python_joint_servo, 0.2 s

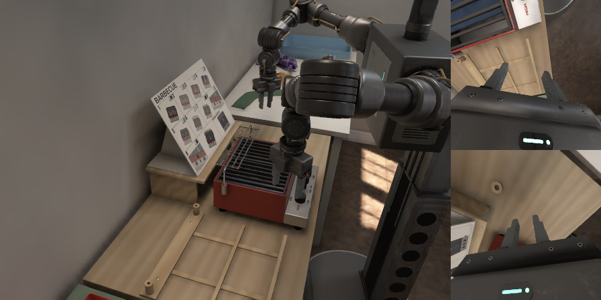R joints 106 50 -121 118 -69 1 35, 449 -351 192, 0 0 -100, -87 -50 0, 29. L joints 114 39 -123 137 -65 0 -129, 381 267 232, 0 0 -100, -75 67 0, 70. Torso joints 800. Base. Camera 476 1084 859, 8 -84 -53, -99 -11 2
right.servo_j([1.850, 0.873, -2.117, 2.055, -1.197, 0.010, 0.613])
right.gripper.move(0.029)
left.servo_j([1.988, 0.686, -2.142, 2.400, -1.137, 0.007, -2.248])
left.gripper.move(0.070)
torso.move(0.800)
base.move(0.000, 0.000, 0.000)

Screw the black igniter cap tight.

finish()
